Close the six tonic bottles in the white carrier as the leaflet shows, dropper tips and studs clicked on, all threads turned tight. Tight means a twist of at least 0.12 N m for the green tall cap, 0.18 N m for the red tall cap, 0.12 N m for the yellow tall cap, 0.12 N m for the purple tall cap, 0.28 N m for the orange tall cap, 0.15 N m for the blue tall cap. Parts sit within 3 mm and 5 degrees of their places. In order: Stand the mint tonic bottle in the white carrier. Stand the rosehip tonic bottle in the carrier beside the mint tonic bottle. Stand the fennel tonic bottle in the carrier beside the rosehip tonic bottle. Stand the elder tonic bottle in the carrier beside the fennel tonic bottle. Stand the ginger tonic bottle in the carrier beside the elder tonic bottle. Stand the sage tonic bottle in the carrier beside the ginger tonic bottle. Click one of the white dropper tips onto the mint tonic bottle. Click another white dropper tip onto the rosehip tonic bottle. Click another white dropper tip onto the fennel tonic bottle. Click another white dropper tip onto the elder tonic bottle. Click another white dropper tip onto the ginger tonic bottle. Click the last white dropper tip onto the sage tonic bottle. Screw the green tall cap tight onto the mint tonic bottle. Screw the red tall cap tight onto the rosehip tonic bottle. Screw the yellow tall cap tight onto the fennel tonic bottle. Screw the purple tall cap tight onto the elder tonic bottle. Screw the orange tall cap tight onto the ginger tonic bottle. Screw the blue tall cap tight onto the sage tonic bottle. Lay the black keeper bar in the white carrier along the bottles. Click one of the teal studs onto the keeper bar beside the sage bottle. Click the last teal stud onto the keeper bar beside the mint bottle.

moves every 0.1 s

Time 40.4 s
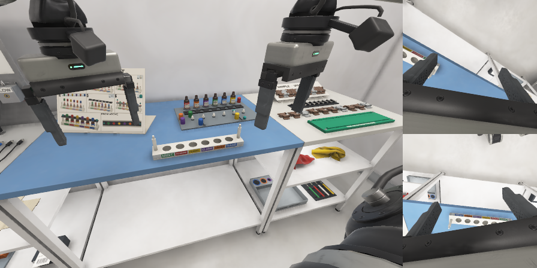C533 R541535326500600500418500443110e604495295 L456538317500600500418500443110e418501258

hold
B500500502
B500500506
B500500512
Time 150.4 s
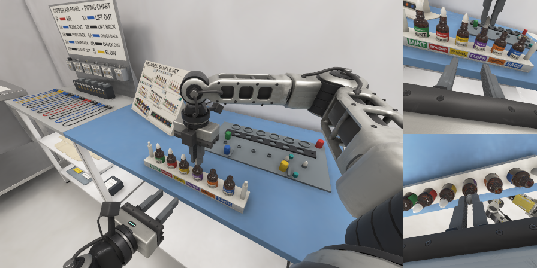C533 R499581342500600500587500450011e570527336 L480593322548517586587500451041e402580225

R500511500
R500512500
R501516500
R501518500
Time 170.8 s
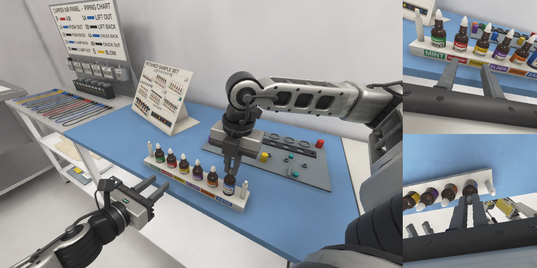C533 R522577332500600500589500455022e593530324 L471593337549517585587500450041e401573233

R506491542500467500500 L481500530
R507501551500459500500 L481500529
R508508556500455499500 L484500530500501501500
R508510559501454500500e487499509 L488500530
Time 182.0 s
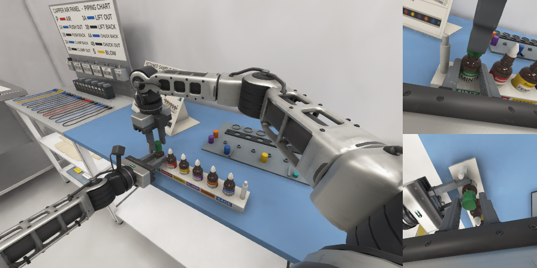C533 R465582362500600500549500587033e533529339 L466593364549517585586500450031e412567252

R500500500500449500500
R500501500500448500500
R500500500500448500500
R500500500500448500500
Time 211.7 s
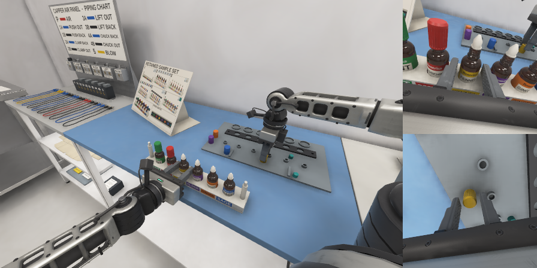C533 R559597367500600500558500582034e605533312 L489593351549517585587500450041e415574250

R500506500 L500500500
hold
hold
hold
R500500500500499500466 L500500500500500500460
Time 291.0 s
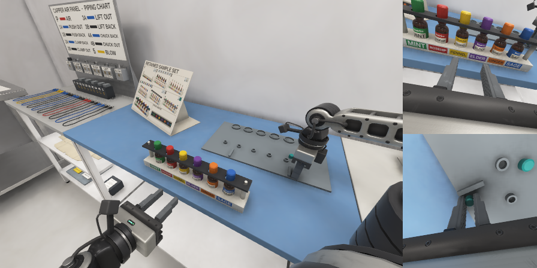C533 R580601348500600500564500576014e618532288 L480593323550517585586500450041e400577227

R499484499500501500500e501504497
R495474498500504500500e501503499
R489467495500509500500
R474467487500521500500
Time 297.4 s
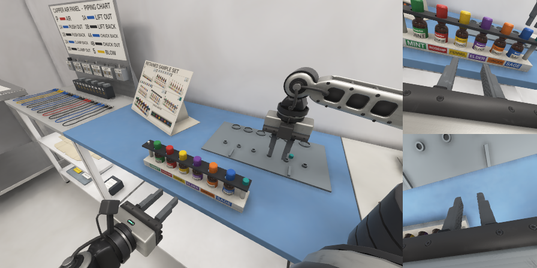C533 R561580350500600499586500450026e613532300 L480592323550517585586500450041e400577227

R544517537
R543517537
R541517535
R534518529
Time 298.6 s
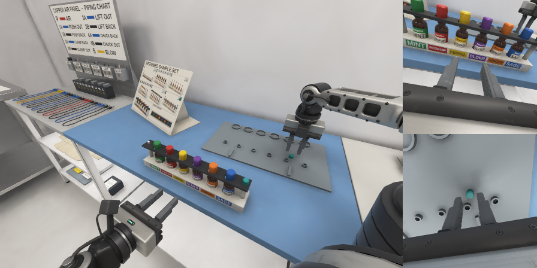C533 R587594371500600500586500450026e611532304 L480592323550517585586500450041e400577227

R500512500
R500515500
R500514499
R500509500
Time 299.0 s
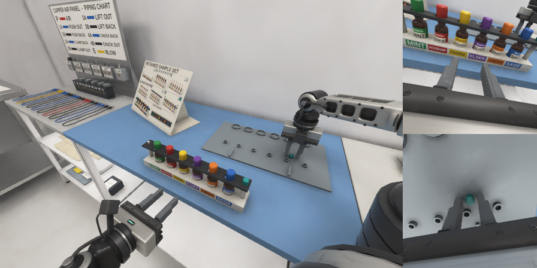C533 R587600371501600500586500450026e610532304 L480592323550517585586500450041e400577227

R500505500
hold
hold
hold
R500500500500500501474
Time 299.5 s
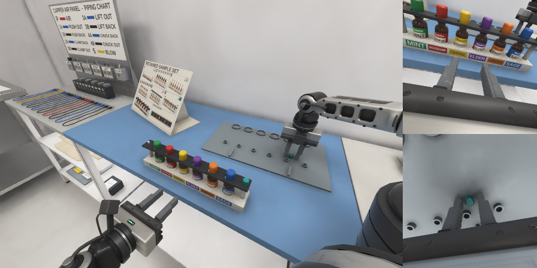C533 R587601371500600500586500450026e610532305 L480592323550517585586500450041e400577227

hold
hold
hold
R500496500
R500488500
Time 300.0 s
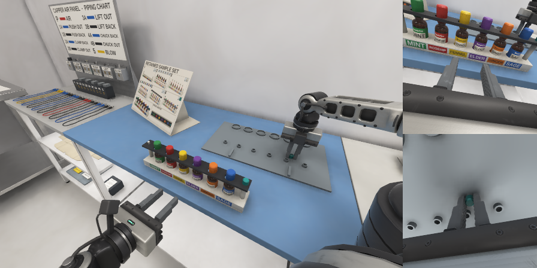C533 R587600371500600500586500450014e610532304 L480592323550517585586500450041e400577227

R497479500e502502498
R492471500e501502500
R479471500e498501505
R460478499
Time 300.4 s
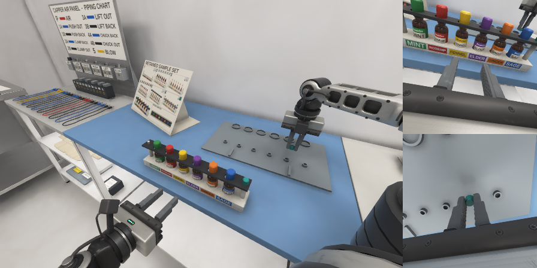C533 R582589371499600500586501450014e610532304 L480592323550517585586500450041e400576227

R448486499
R444490499
R443492499
R442492499500500500500
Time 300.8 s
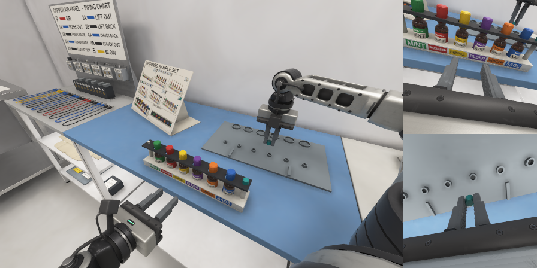C533 R559584371500600500586500450014e603533314 L480592323550517585586500450041e400577227

R442492499e474498528
R443492498e470495527 Le502500498
R443492498
R443492499
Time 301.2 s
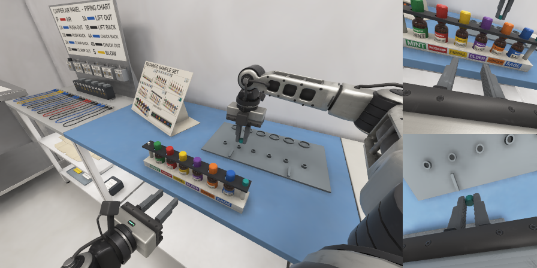C533 R534581370500600500586500450014e590533326 L480593323550517585586500450041e401578226

R443492499
R443491499
R443491499e455493519
R443493499
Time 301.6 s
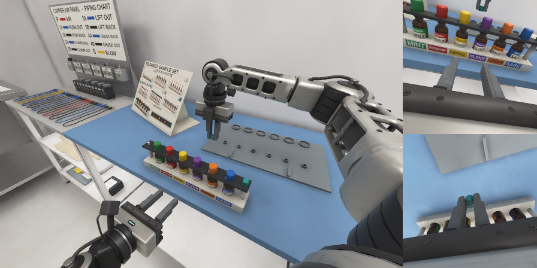C533 R508577369500600500586500450014e572531336 L480593323550517585586500450041e401577227

R443493499
R443493498
R443494499
R442496499
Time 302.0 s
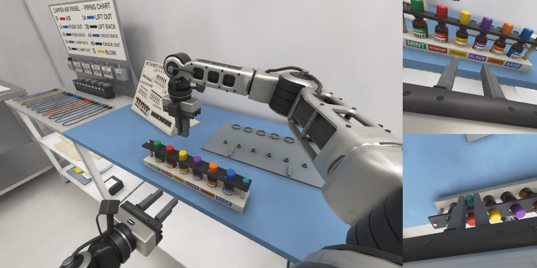C533 R483574369500600500586500450014e549528340 L480592323550517585586500450041e400577227

R443498499
R446500499
R456504499
R469510499
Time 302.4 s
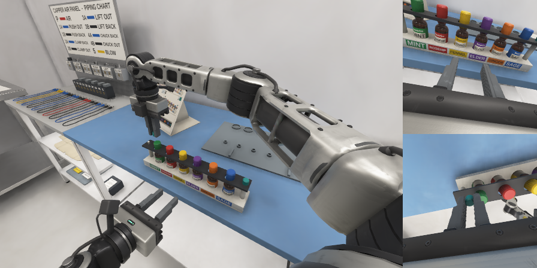C533 R461574368500600500586500450014e525527337 L480592323550517585586500450041e401577227

R483512500
R493508501
R499504501
hold
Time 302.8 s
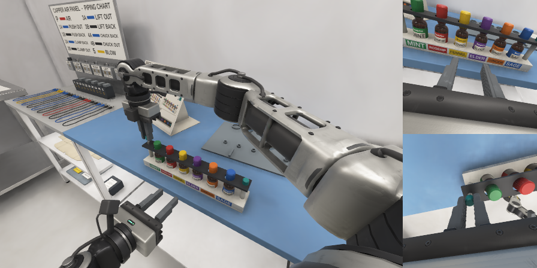C533 R456578368500600500586500450014e520529335 L480592323550517585586500450041e400577227

hold
hold
R500503499
R500506499
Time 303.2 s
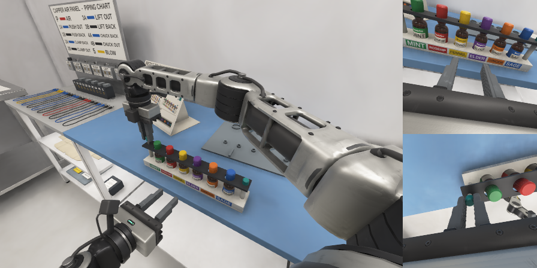C533 R456579368500600500586500450014e520529335 L480592323550517585586500450041e400577227

R500506499
R500505500
R500505500
R500505500
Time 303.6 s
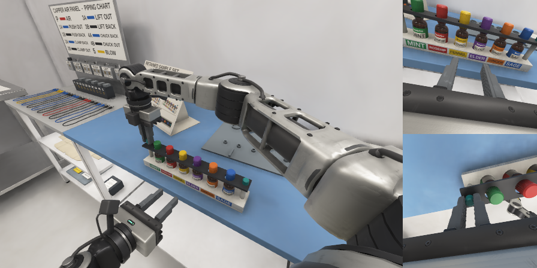C533 R456581368500600500586500450014e520530335 L480592323550517585586500450041e400577227

hold
hold
hold
R500504500
R500509500
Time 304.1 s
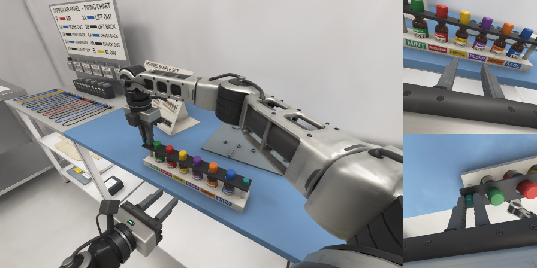C533 R456582368500600500586500450014e521531335 L480592323550517585586500450041e400577227

R500513500
R500518500
R500521500
R501522500
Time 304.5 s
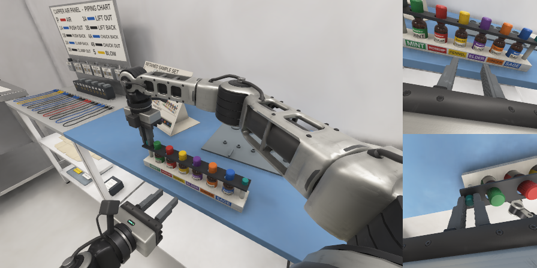C533 R456583368499600501586502450015e520532336 L480592323550517585586500450041e400577227

hold
hold
hold
R501512500
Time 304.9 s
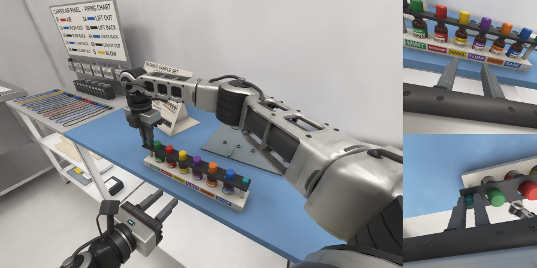C533 R456583368499600501586502450014e520532336 L480592323550517585586500450041e400577227

R501505500
R501500500
R500497500
hold
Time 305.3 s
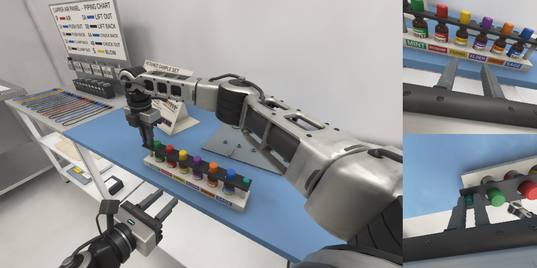C533 R456582367500600500586500450014e521531335 L480592323550517585586500450041e400577227

hold
R500498500
R500500500
hold
hold
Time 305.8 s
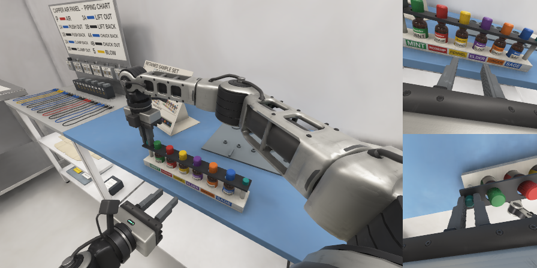C533 R456583368500600500586500450014e521531335 L480592323550517585586500450041e400577227

R500500500500500500512
hold
hold
hold
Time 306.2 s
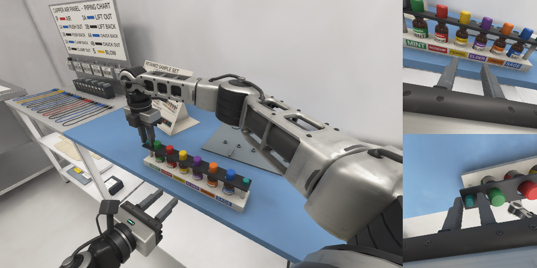C533 R456582368500600500586501450026e521531335 L480592323550517585586500450041e400577227

R500494499
R500482499
R499469498
R497460494
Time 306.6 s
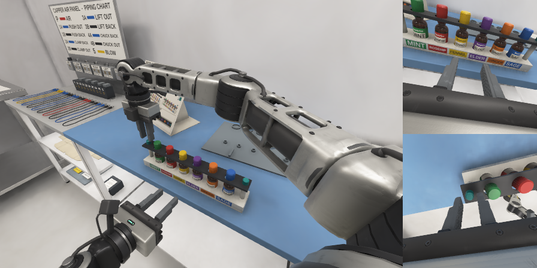C533 R456575367500600500586501450026e520528335 L480592323550517585586500450041e400577227

R491459485
R484465474
R482474469
R484483471
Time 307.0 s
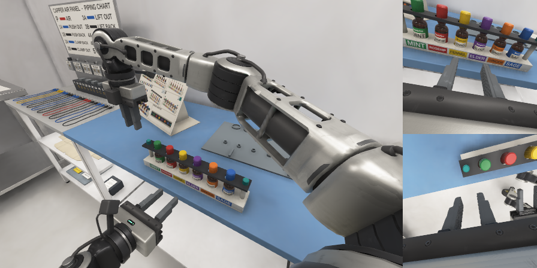C533 R450560358500600501586501450026e516520332 L480592323550517585586500450041e400577227

R489492481
R495497492
hold
hold
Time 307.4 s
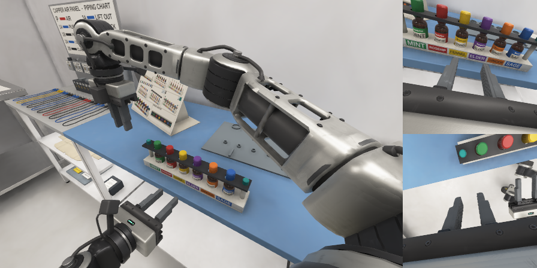C533 R447557352500600500586500450026e514519331 L480592323550517585586500450041e400577227

hold
hold
hold
hold
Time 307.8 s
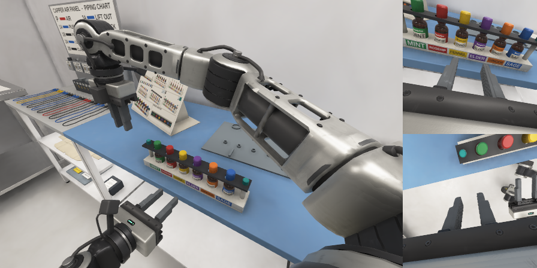C533 R447557352500600500586500450026e514519331 L480592323550517585586500450041e400577227

hold
hold
hold
hold
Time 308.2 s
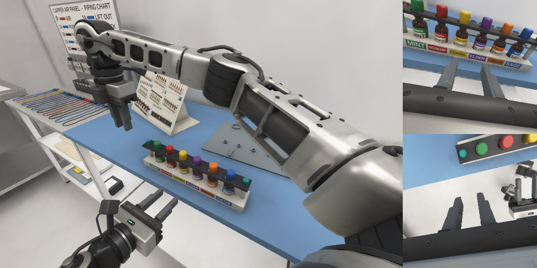C533 R447557352500600500586500450026e514519331 L480592323550517585586500450041e400577227

done
